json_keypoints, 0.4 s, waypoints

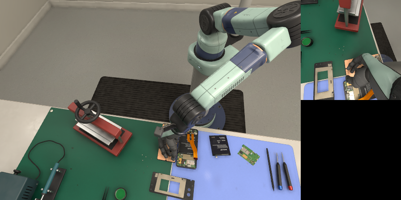R 543 348 23, 25 56 -79, 19 -83 -53, 14, tips 15 31 124, 24 62 126, 6 59 124, -10 40 66, -22 39 60. Camera 671 524 742, -24 -50 -83, -83 55 -9
{"arm": {"points": [513.2, 280.1, 118.0, 539.9, 361.7, 32.5, 546.3, 333.7, 14.5], "thumb": [15.2, 31.5, 124.1], "index": [24.0, 61.6, 125.8], "middle": [6.4, 59.0, 124.4], "ring": [-10.1, 40.1, 66.0], "little": [-21.5, 38.8, 59.9]}}

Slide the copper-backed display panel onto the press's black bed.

{"arm": {"points": [495.4, 260.1, 136.7, 523.0, 345.0, 54.2, 527.1, 314.4, 32.7], "thumb": [15.3, 31.8, 124.2], "index": [24.0, 62.5, 125.8], "middle": [6.4, 65.6, 126.4], "ring": [-10.1, 40.2, 65.4], "little": [-21.3, 38.8, 59.9]}}
